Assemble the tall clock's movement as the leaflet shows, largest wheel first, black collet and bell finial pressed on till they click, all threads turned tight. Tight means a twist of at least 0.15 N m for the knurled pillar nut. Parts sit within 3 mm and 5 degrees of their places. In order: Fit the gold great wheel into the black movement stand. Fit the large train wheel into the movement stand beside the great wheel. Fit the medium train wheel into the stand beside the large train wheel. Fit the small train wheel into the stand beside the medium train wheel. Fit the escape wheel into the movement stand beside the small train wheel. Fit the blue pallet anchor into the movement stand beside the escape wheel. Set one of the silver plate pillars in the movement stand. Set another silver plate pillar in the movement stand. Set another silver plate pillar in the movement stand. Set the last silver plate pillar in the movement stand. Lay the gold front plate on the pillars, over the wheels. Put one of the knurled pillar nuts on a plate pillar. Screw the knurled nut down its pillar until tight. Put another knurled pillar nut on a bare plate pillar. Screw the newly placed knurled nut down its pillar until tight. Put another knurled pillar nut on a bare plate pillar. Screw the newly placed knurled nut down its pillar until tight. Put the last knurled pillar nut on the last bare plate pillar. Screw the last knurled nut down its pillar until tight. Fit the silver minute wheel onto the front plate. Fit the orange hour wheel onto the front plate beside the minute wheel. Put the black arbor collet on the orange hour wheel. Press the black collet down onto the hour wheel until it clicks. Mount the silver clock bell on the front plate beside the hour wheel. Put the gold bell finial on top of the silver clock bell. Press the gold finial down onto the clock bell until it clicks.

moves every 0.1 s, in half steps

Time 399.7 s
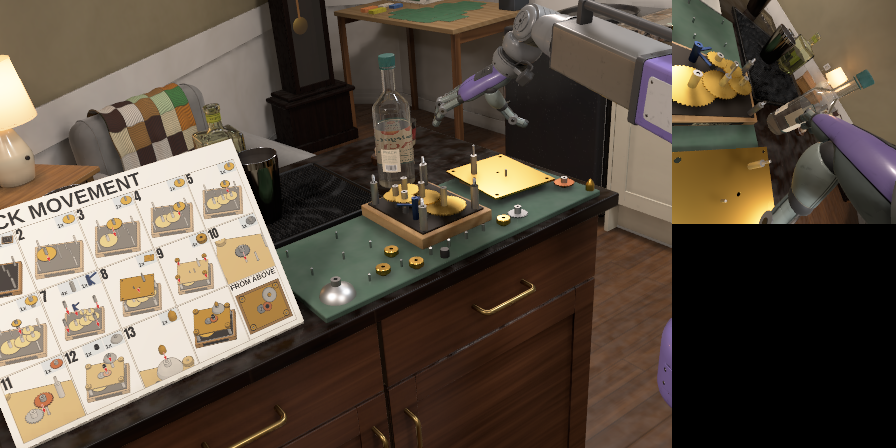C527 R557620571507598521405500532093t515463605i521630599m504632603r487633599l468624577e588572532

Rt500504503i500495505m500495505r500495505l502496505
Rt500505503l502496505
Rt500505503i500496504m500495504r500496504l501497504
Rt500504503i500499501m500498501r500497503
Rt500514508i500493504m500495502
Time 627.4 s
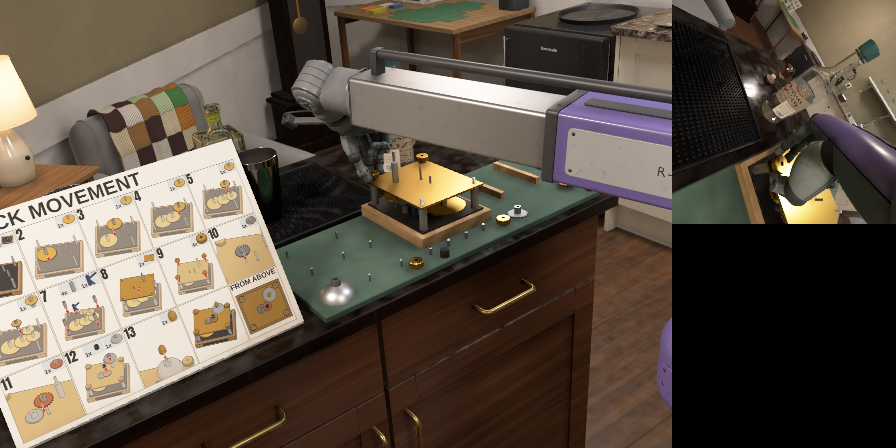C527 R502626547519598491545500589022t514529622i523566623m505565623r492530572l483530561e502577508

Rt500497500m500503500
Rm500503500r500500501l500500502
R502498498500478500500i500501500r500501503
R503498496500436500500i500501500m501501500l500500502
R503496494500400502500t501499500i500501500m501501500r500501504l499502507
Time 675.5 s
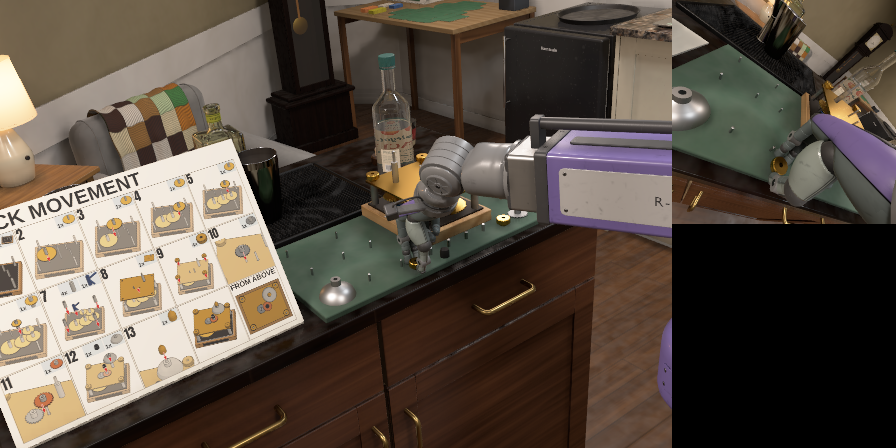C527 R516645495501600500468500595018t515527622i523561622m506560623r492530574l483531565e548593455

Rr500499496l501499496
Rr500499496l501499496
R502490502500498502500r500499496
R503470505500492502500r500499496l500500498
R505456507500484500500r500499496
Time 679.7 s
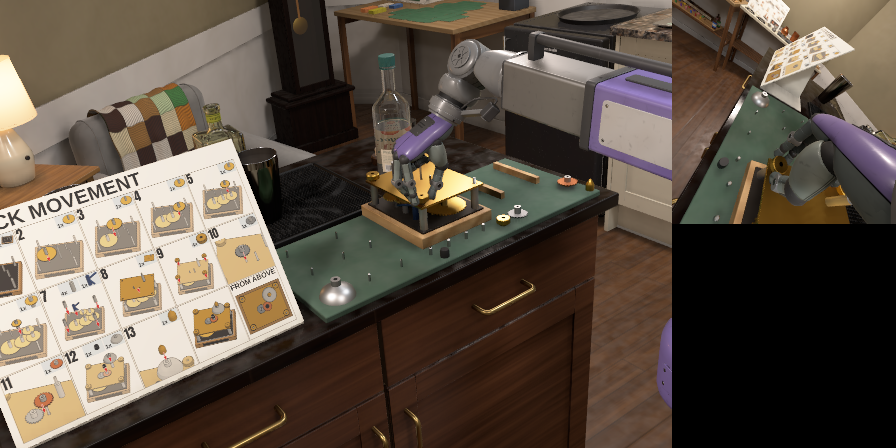C527 R521626515500600500403500476017t514529622i524562623m506561623r492528564l483531556e561577505

R504500499498592498500
R507500497500616500500
R505500497502620500500t503514496i498492499m499489496
R505498497502620500500t503517495i498490498m499488495
R505498497502620500500i498489497m499487494
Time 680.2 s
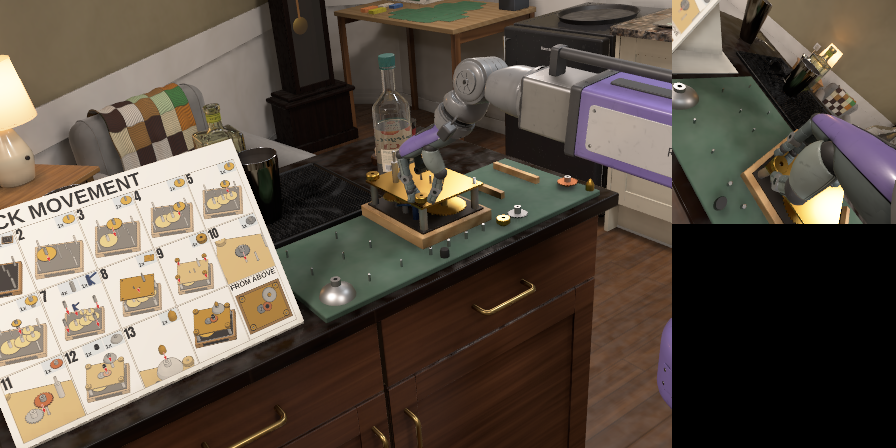C527 R522626516500600498426501568017t513530622i524562623m506561623r492528564l483531556e562577483

R503500496502622498500t503514496i498491498m500489496
R503500496502622498500t503510497i499493498m500492497
R503498496502622498500t502508498i499494499
R503500496502620498500t502505499i499495499m499494498
R501500496502620498500t502504499i499496499m499495498r499501500l500500502
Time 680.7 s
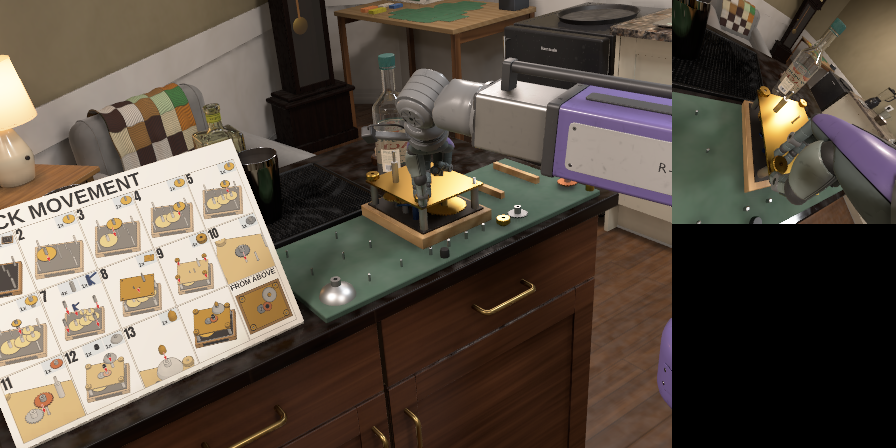C527 R522626515499600499521501598018t514529622i524562623m506561623r492528564l483531557e542577471

R500498498500622498500t501503499i499497499r499501501l501500503
R500498498500624498500t501502499i499498500m500496499r499501503l501500505
R500500498498614498500m500497499r500501504l501500506
R500498498498574498500t502505499i499496499m500494498
R500498498498532498500t501505499i499497499m500495498r500500499l500500501
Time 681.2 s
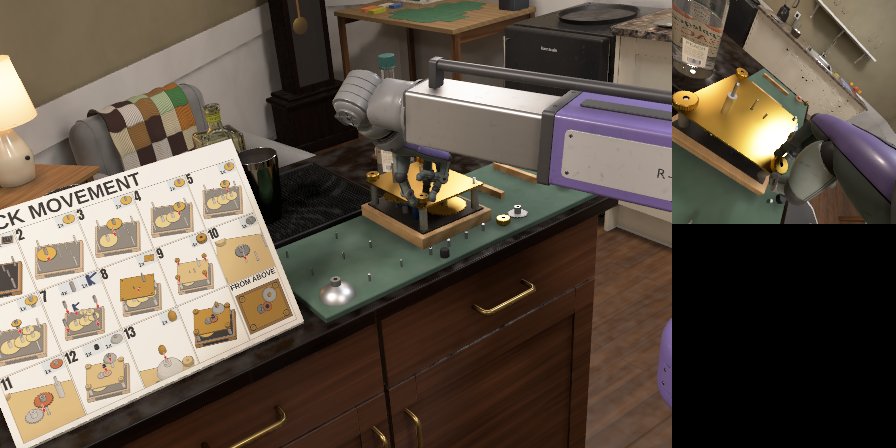C527 R522626515499600500587501549018t514528622i523562623m506561623r492530570l483531562e520577482

R500498498500506498500t500502500i500499500m500498500l500500499
R500496498500498500500t500499500i500501500m500501500l500500498
R500496498500496500500
Rt500498500i500501500m500501500
Rt500498500
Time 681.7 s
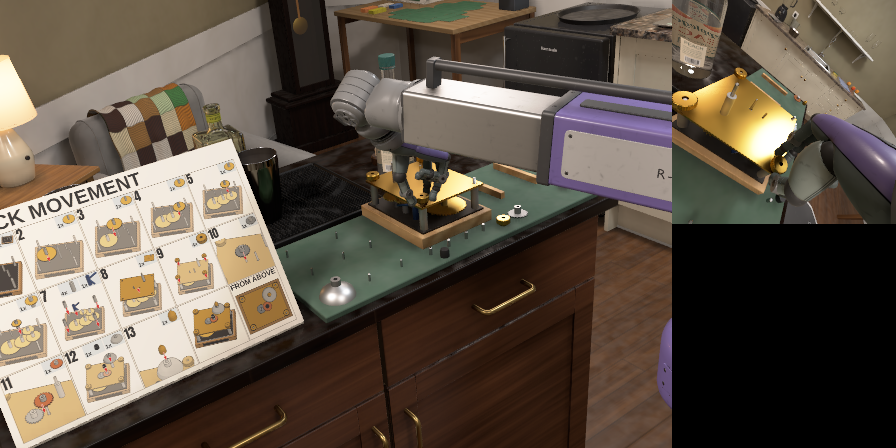C527 R522626515500600500587500549023t514526622i524564623m506564624r492530568l483531560e519577483

Rt500496500i500503500m500503500
Rt500496500i500509500m500507499r500500503l500500502
Rt501498500i500506500m500508499r500500505l500501504
Rt501500500i500503499m500504499r499501507l500501507
R502498498500486500500t501502500i500499499r499502506l500501508
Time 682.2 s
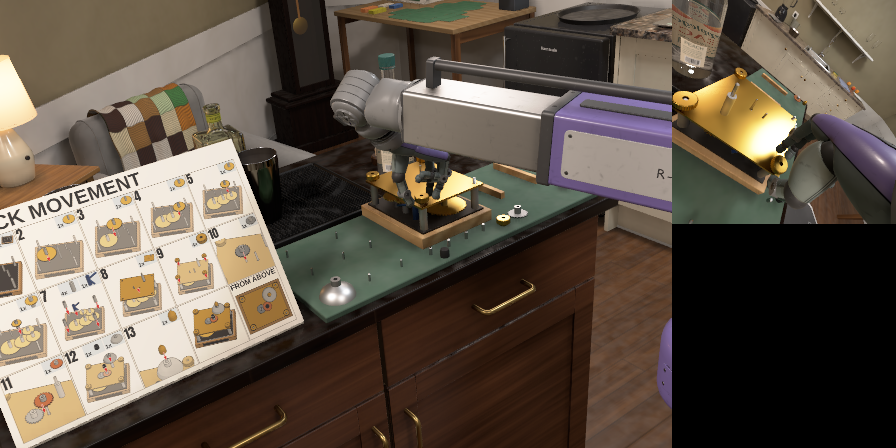C527 R522626515500600500587500550032t515524622i524571623m506571623r492530574l482532565e519577483

R502498498500446500500m500499500r500501503l500500502
R502498498500406500500t500501500r500501502l500501502
R504498499500384502500l500501502
R504498499500380502500l500501503
R502498498502380502500
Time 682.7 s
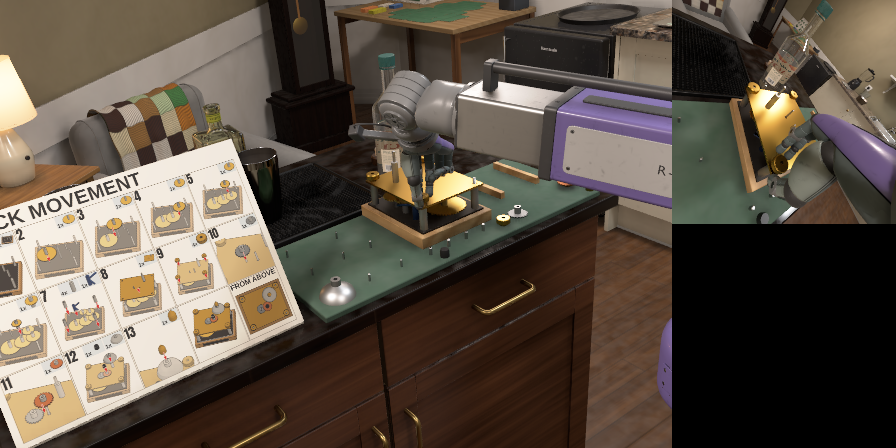C527 R522626515501600498520501598030t515525622i524570623m506570623r491532578l482533569e536577472

R502496498502382502500
R504496499502382502500l500500501
R504496501501380504500
R504498501499380504500l500500501
R504498503499380504500t500503500i500499500m500498500
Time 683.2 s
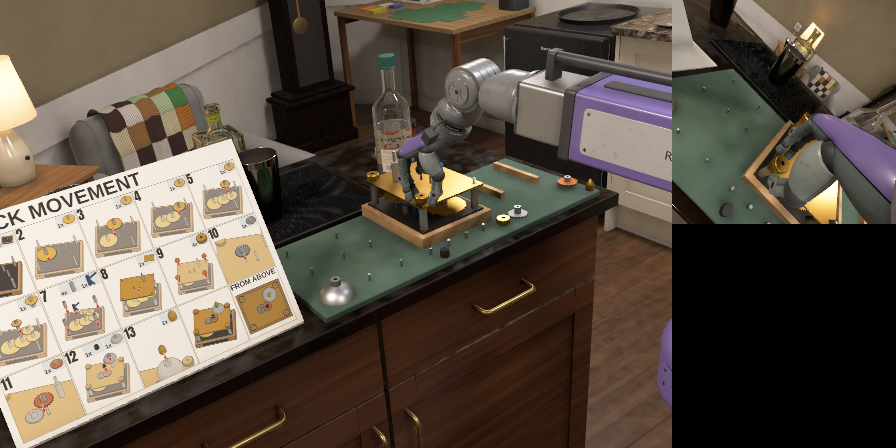C527 R522626515502600499426502567030t515525622i524570623m506570623r491532578l482532570e559577478

R504498503499380504500t500505500i500496500m500495500
R502496502499380504500t500505500m500495500
R502496500497380504500t500505500i500496500m500495500
R502496500497392504500t500499500i500496500
R502496500497434504500t500502499i500501500m500499500
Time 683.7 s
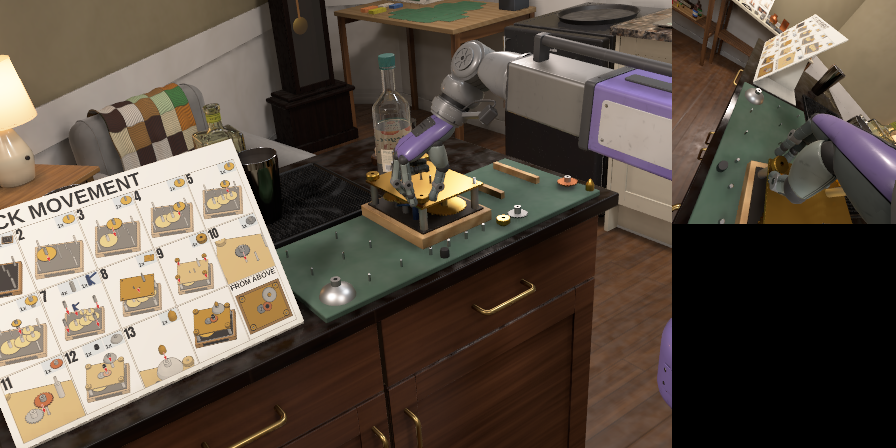C527 R522626515500600500403500478021t516528622i524564623m506564623r491532578l482532570e562577502

R504496501498488502500t500511496i499498499m500496498r500499497l501500499
R504498499498552500500t501518494i499494499m500493497r500499496l501499496
R502498498500596500500t501513496i499495499m500494497r500499496l502499496
R503496496500616500500t501511497r500499496l502499496
R502496498500618500500t502513496m499494498r500499496l502500496
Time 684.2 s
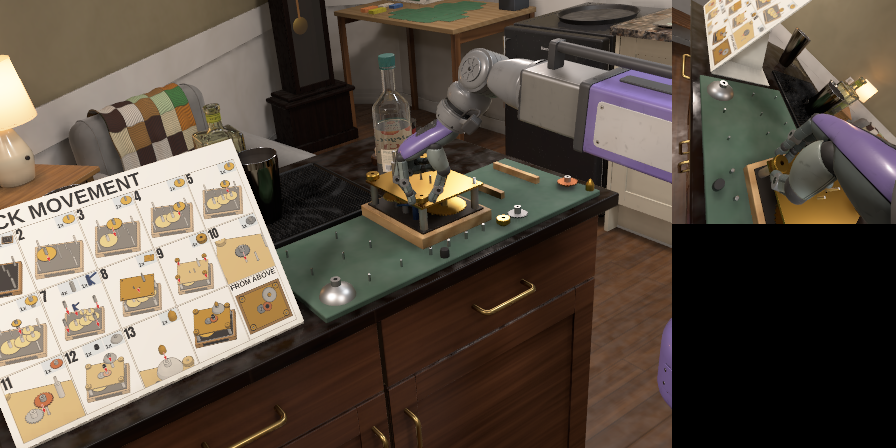C527 R522626515501600499407501536018t514531621i523564623m506564622r492530574l483531565e564577491

R502496498502620500500t503515495i499495498m499492497r500499496l501499496
R500496498502622498500t503516494i499493498m500491497r500499496l501499496
R500496498502620498500t503517493i499492498r500499496l500499496
R500496500502622498500t503517494m500491496r500499496
R500496500504622499500t503516494r500499496
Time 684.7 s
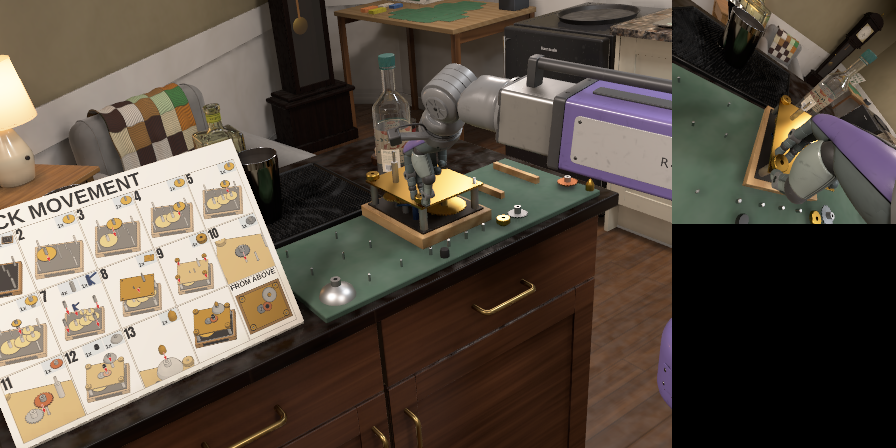C527 R522626515500600498484502599017t515532621i523564622m506563622r492529568l483530559e551577473

R500496500504620499500r500500496l500501499
R502496500502622498500
R502496500500622498500
R502496502500622498500t503517494r500500497l501500500
R502496500501608496500
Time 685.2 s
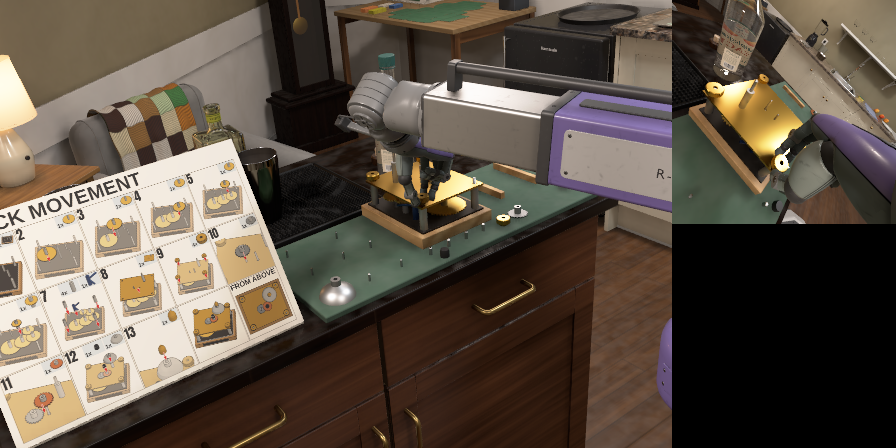C527 R522626515499600500577501564017t515531622i523564622m506563622r492529565l483531557e526577477

R502496500499566496500
R502496500498526498500t502511496i499495499m500495498
R504496501498502500500t501503500i500499500m500499500r499500500
Rt500499500i500501500m500501500r500500501l500500501
hold
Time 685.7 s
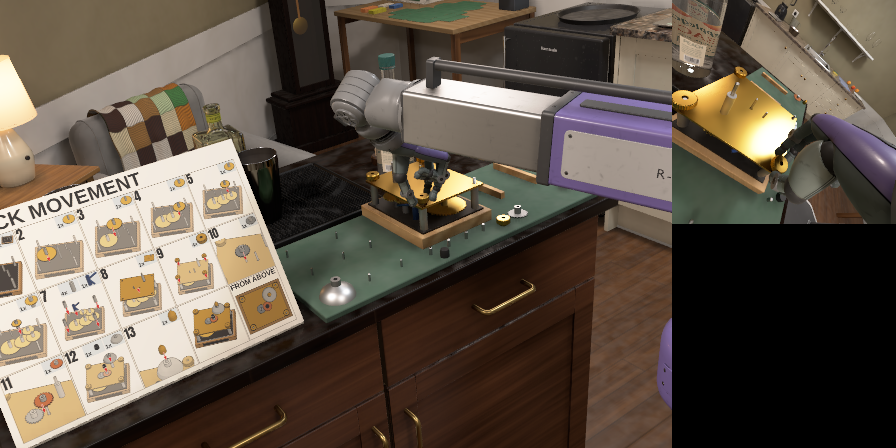C527 R522626515500600499587501549021t515529622i524565622m506564622r492529566l483531557e519577483

Rt500500499i500501500m500501500
Ri500501500m500501500r500500499
Rt501498500i500503500m500503500
R502498498500498500500t501498500i500502500
R502498498500466500500
R502498498500422500500t500498500m500502500r500500503l500500504
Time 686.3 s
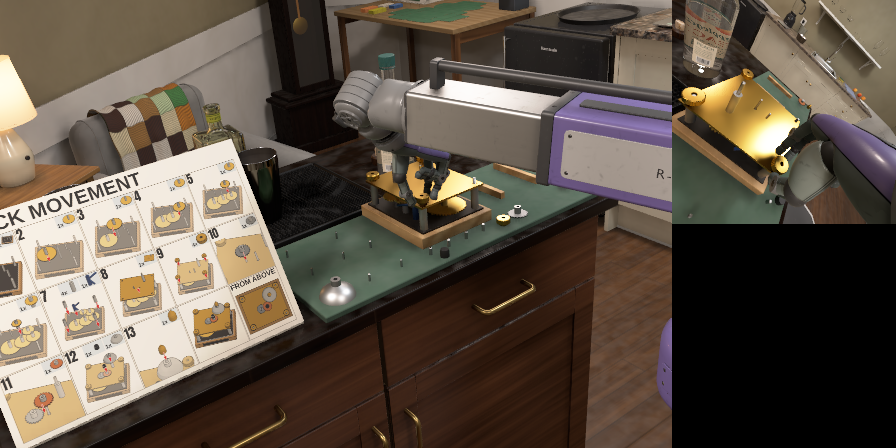C527 R522626515500600499579500561026t516527622i524567622m506567622r492529566l483531557e521577482

R502498498500392502500i500501500l500501508
R502498498502382502500i500502500m500502500r499502506l500500506
R504496499502380502500r499502506l500500506
R505496497502380502500r499502506l499501507
R504496499502380502500r500501503
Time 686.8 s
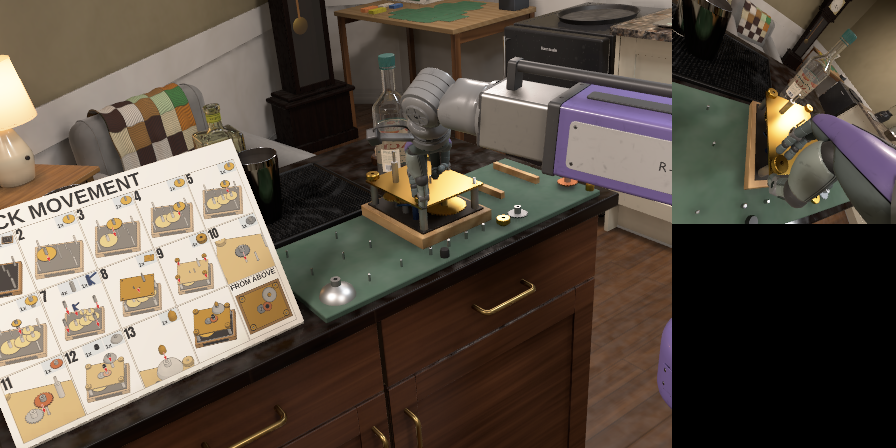C527 R522626515501600499489502599029t515525622i524569622m506570622r491531576l482531567e544577471

R502498498501380504500r500501503l500502504
R504498501501380504500
R504496501499380504500i500503500
R504496503499382504500t500504500i500499500m500497500l500500501
R502496502499380504500i500495500
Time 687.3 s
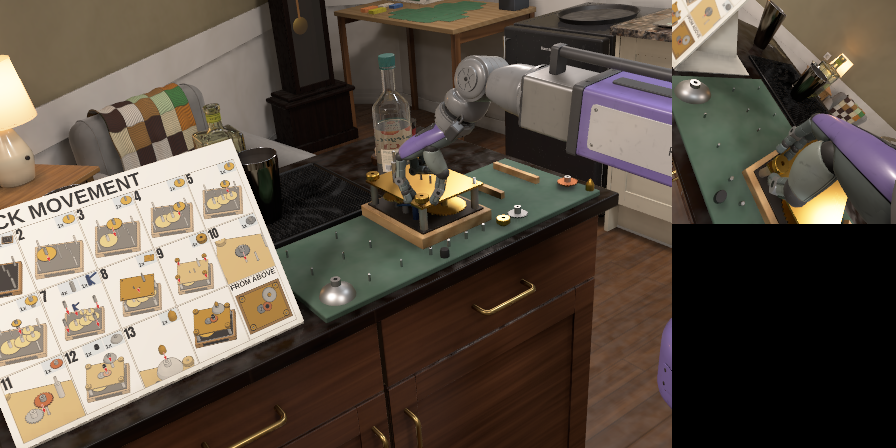C527 R522626515502600500409501542027t515527622i524570622m506568622r491532578l482532570e562577484

R502496500499380504500t500504500i500492500m500497500
R502496500497382504500t500504500i500498500m500497500
R504496501497412504500t499499500i500498500m500497500
Rt499500500i500500501m500501501
R502498500498522500500t500509497i500497499m500498499r500499498l501500499
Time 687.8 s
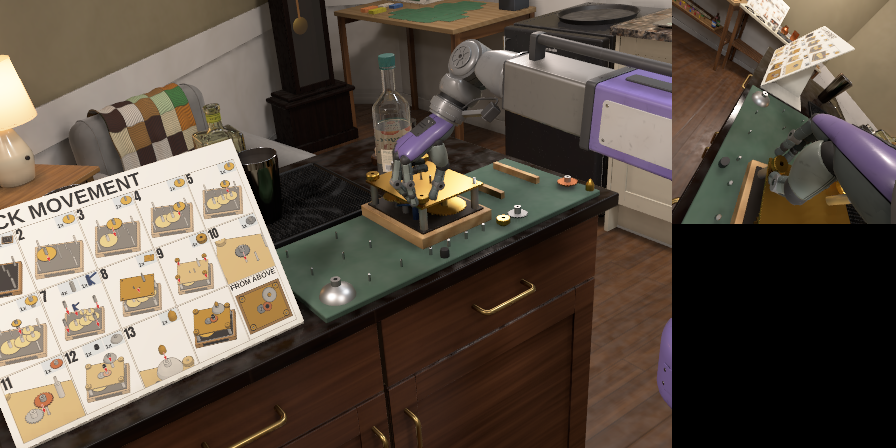C527 R522626515500600500403500475022t515529622i524565623m506566623r491532578l482532570e561577505

R502498498498576500500t501515496i499495499m500495498r500499496l502499496
R503498496500608500500t501512497
R503496496502618500500t503513496i499494499r500499496l502499496
R500496498502620500500t504514495i499492498m500494498r500499496l502499496
R500496498502622500500t504516495i499491498m500493498r500499496l501499496
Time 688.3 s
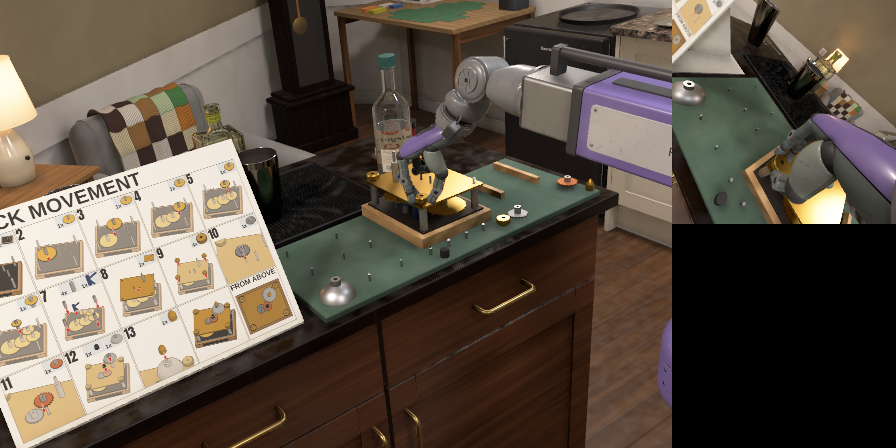C527 R522626515501600498423502563018t514531621i524564623m506564622r492530573l484530564e562577484

R500496498502620500500t504518493m499492497r500499496l501499496
R500496498502620500500i498491498r500499496l501500497
R502496500502622498500r500499496l500500497
R502496500502622498500t505517494r500499496
R500496500503622496500
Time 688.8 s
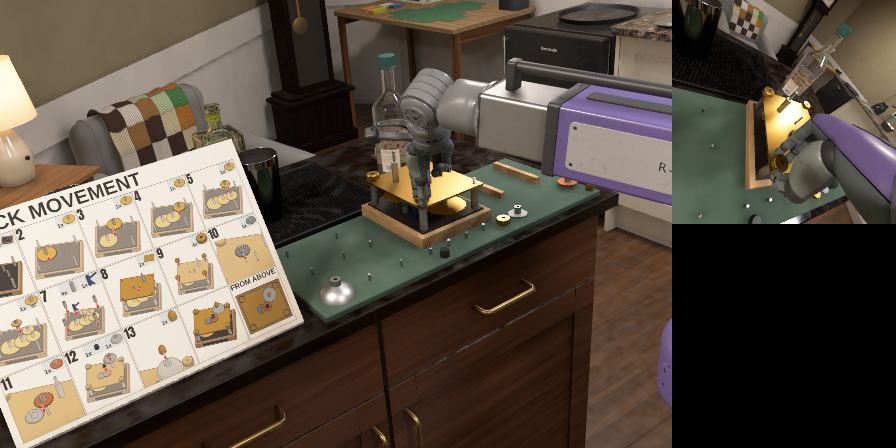C527 R522626515499600499516502599017t515532621i524564623m505563622r492528568l483530559e544577471

R502496500503620496500i498490497r500500496l500501499
R502496502501620496500
R502496502500620498500
R502496500500588498500
R502496500500544498500t502516494i499491498m500495498r500500498l501500500
